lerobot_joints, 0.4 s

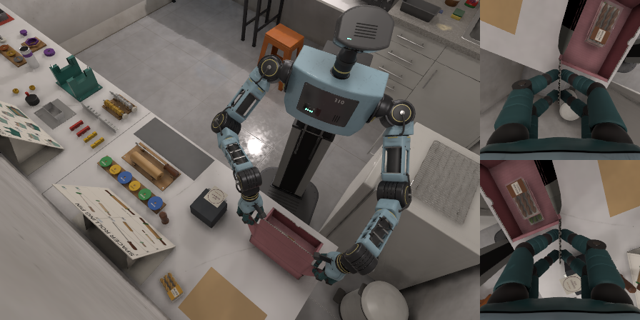R joints 45 23 -44 92 49 -96 80, 527 -90 201, 14 20 -97, 82 -57 0, 0, tips 19 -7 132, 19 7 132, -19 6 131, -19 -7 130. L joints 54 23 -35 64 55 -97 28, 596 203 201, 4 -23 -97, -99 -14 -1, 0, tips 19 6 130, 19 -7 131, -19 -8 131, -19 6 130. Torso joints 810. Base. Camera 953 -18 1253, -51 -17 -84, -42 91 7
{"right_j1.pos": 45.1, "right_j2.pos": 22.5, "right_j3.pos": -44.0, "right_j4.pos": 92.4, "right_j5.pos": 49.4, "right_j6.pos": -96.4, "right_j7.pos": 79.6, "right_grip.pos": 0, "right_thumb_x.pos": 18.7, "right_thumb_y.pos": -6.6, "right_thumb_z.pos": 131.5, "right_index_x.pos": 18.6, "right_index_y.pos": 6.7, "right_index_z.pos": 131.6, "right_middle_x.pos": -18.6, "right_middle_y.pos": 6.4, "right_middle_z.pos": 131.1, "right_ring_x.pos": -18.6, "right_ring_y.pos": -7.1, "right_ring_z.pos": 130.5, "left_j1.pos": 53.8, "left_j2.pos": 23.4, "left_j3.pos": -34.9, "left_j4.pos": 64.4, "left_j5.pos": 54.5, "left_j6.pos": -97.0, "left_j7.pos": 28.5, "left_grip.pos": 0, "left_thumb_x.pos": 18.5, "left_thumb_y.pos": 6.4, "left_thumb_z.pos": 130.3, "left_index_x.pos": 18.6, "left_index_y.pos": -7.2, "left_index_z.pos": 130.6, "left_middle_x.pos": -18.6, "left_middle_y.pos": -7.5, "left_middle_z.pos": 130.6, "left_ring_x.pos": -18.6, "left_ring_y.pos": 6.1, "left_ring_z.pos": 130.0, "t1.pos": 810.2, "forward.pos": 0.0, "left.pos": 0.0, "turn_left.pos": 0.0}

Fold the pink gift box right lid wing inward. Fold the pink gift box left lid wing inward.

{"right_j1.pos": 42.7, "right_j2.pos": 20.4, "right_j3.pos": -44.7, "right_j4.pos": 97.0, "right_j5.pos": 41.6, "right_j6.pos": -98.8, "right_j7.pos": 103.0, "right_grip.pos": 0, "right_thumb_x.pos": 18.7, "right_thumb_y.pos": 7.9, "right_thumb_z.pos": 124.7, "right_index_x.pos": 18.6, "right_index_y.pos": -13.9, "right_index_z.pos": 120.8, "right_middle_x.pos": -18.6, "right_middle_y.pos": -13.2, "right_middle_z.pos": 120.4, "right_ring_x.pos": -18.6, "right_ring_y.pos": 9.8, "right_ring_z.pos": 121.3, "left_j1.pos": 47.3, "left_j2.pos": 26.1, "left_j3.pos": -32.9, "left_j4.pos": 76.6, "left_j5.pos": 51.4, "left_j6.pos": -96.4, "left_j7.pos": 53.5, "left_grip.pos": 0, "left_thumb_x.pos": 18.6, "left_thumb_y.pos": -5.7, "left_thumb_z.pos": 125.0, "left_index_x.pos": 18.6, "left_index_y.pos": 10.5, "left_index_z.pos": 121.3, "left_middle_x.pos": -18.6, "left_middle_y.pos": 10.9, "left_middle_z.pos": 121.2, "left_ring_x.pos": -18.6, "left_ring_y.pos": -10.1, "left_ring_z.pos": 120.9, "t1.pos": 810.9, "forward.pos": 0.0, "left.pos": -0.1, "turn_left.pos": 0.0}
